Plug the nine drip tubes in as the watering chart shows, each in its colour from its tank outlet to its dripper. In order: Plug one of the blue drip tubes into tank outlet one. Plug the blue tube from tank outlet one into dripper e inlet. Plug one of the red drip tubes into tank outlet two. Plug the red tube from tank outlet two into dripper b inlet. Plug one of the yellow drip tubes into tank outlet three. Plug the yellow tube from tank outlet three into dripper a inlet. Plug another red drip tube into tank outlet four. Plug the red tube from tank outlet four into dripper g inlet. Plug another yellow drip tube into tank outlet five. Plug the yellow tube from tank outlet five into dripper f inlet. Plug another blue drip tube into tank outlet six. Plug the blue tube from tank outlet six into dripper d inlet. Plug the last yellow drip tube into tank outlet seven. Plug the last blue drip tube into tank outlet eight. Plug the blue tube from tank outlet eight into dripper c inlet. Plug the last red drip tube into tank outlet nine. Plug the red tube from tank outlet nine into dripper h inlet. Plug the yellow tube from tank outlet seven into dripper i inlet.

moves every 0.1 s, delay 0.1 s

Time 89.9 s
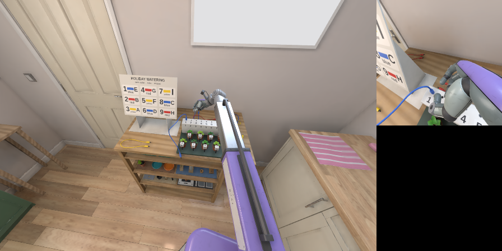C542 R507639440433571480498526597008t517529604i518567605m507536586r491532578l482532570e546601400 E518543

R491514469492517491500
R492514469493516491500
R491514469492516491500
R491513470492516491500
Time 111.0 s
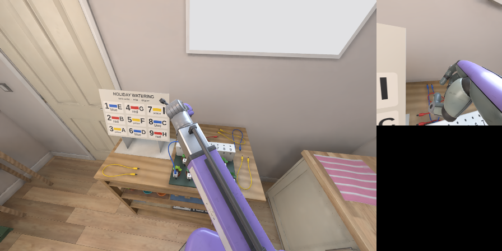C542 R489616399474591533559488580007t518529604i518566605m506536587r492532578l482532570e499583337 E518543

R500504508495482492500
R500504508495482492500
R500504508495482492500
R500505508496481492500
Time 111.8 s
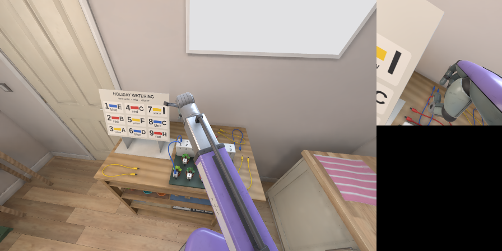C542 R488620405484598512513490599007t518529604i518566605m506536587r492532578l482532570e505582348 E518543

R500505507498480494500
R500505507498480494500
R500505507499481494500
R500505507499480494500
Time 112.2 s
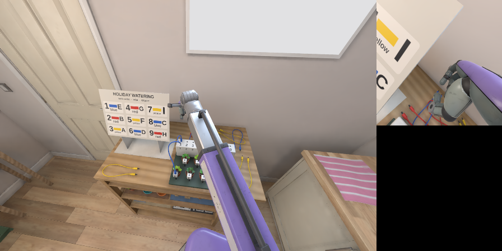C542 R488623409492600505482494598007t518529604i518566605m506536587r492532578l482532570e509583357 E518543

R501505507500480495500
R500505507500480496500
R500505507500480496500
R500506507501480496500
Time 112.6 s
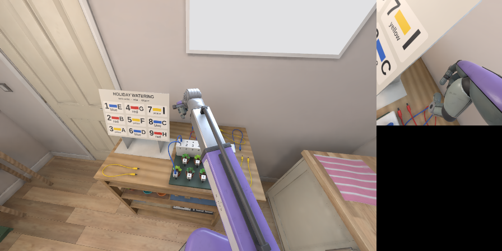C542 R488625411497600503458496591007t518529604i518566605m506536587r492532578l482532570e511583362 E518543

R500506506502479496500
R501506506502479497500
R501505507502479497500
R501506507503480497500
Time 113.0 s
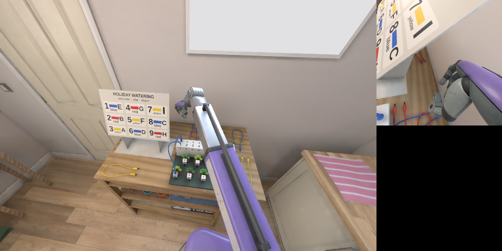C542 R488628414501600505434497575007t518529604i518566605m506536587r492532578l482532570e514585369 E518543

R500506506503480498500
R500507506503480498500
R501507506504480498500
R500507506505480499500
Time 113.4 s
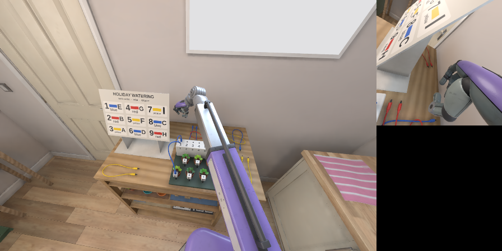C542 R488632418503599510414497551007t518529604i518566605m506536587r492532578l482532570e518588378 E518543

R500506505505480499500
R500507505504480499500
R501508505505480500500
R501508505505480500500
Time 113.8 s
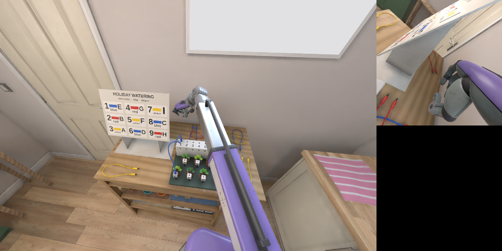C542 R487634420501599516404496528007t518529604i518566605m506536587r492532578l482532570e519590382 E518543

R501508504506480500500
R500509503506480500500
R501510503506480501500
R501510503506480501500
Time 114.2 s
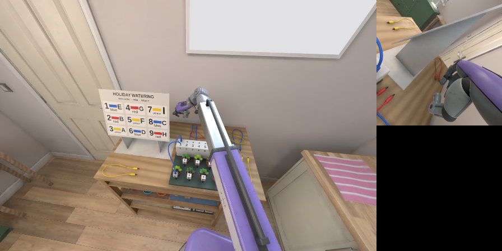C542 R487639423494597525400495497007t518529604i518566605m506536587r492532578l482532570e522595390 E518543

R501510502506480502500
R501511501506480502500
R502512500506480502500
R502512500506480502500
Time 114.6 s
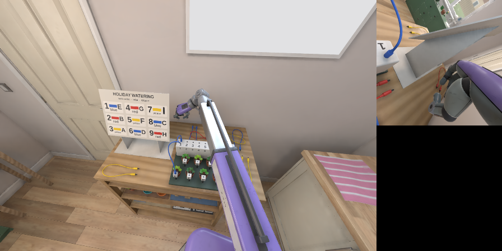C542 R487643424485594529404494473007t518529604i518566605m506536587r492532578l482532570e524599395 E518543

R501513499506480502500
R501513498506481502500
R502513496506481503500
R503514495505480503500
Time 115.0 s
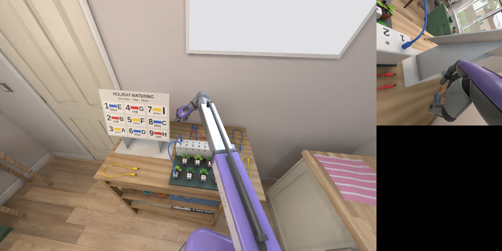C542 R487648424474591532415494448007t518529604i518566605m506536587r492532578l482532570e525604400 E518543

R503516494505480503500
R503516494505480503500
R503516492505480504500
R504517491504480504500
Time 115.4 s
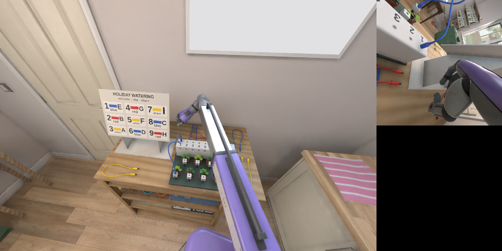C542 R487656421460587529435496424007t518529604i518566605m506536587r492532578l482532570e526613405 E518543

R504517489503480504500
R505517488503480504500
R505518487503480504500
R505515488502484503500
